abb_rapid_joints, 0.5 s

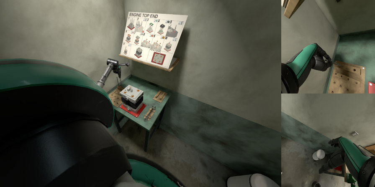R joints 25 69 24 112 74 -107 13, 378 -439 533, 0 0 -100, 100 0 0, 96, tips 15 -12 123, 21 106 124, 4 106 125, -13 107 122, -28 104 102. L joints 19 41 21 63 16 -60 19, 458 689 183, 3 4 -100, -65 -76 -5, 0, tips 15 -37 124, 17 -53 126, 7 -43 65, -10 -41 58, -22 -40 52. Torso joints 444. Base. Head 43 45. Camera 60 56 680, 52 48 -71, 68 -73 0
T_ROB_R: MoveAbsJ [24.8,68.9,23.6,111.9,74.1,-106.8,13.0], vmax, fine, tool0;
T_ROB_R: g_MoveTo 96.0;
T_ROB_R: Set_thumb [15.0,-12.1,123.1];
T_ROB_R: Set_index [21.1,105.6,124.2];
T_ROB_R: Set_middle [4.0,106.3,125.3];
T_ROB_R: Set_ring [-12.5,106.7,121.6];
T_ROB_R: Set_little [-28.1,104.4,102.2];
T_ROB_L: MoveAbsJ [18.5,41.1,21.1,63.5,15.7,-60.2,19.3], vmax, fine, tool0;
T_ROB_L: g_MoveTo 0.0;
T_ROB_L: Set_thumb [14.7,-36.9,124.1];
T_ROB_L: Set_index [16.9,-52.6,125.8];
T_ROB_L: Set_middle [6.6,-43.3,64.9];
T_ROB_L: Set_ring [-9.8,-40.6,57.6];
T_ROB_L: Set_little [-21.5,-40.3,52.4];
Set_torso [443.9];
Set_base [0.0,0.0,0.0];
Set_head [43.0,44.9];

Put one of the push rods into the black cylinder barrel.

T_ROB_R: Set_thumb [14.9,-12.0,123.1];
T_ROB_L: MoveAbsJ [18.9,42.3,21.7,66.6,16.4,-64.3,19.1], vmax, fine, tool0;
T_ROB_L: Set_thumb [17.7,-47.9,120.1];
T_ROB_L: Set_index [18.8,-40.5,121.1];
T_ROB_L: Set_middle [6.6,-44.4,63.1];
T_ROB_L: Set_ring [-9.8,-41.7,56.2];
T_ROB_L: Set_little [-21.4,-40.8,51.6];
Set_base [0.0,-0.1,0.0];
